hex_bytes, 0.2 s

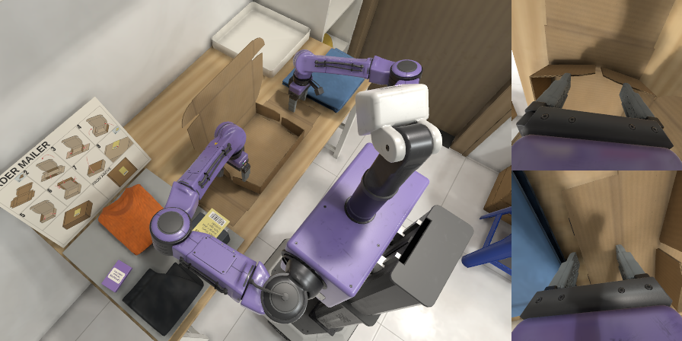R 157 1084 868, -4 100 -6, -59 -7 -80, 68. L -88 1030 535, -1 100 0, -81 -1 58, 91. Base. Camera 1867, -1 89 46, 100 1 0

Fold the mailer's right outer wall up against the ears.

7FF7F88407FF7F3803458800800800800800800000800800800
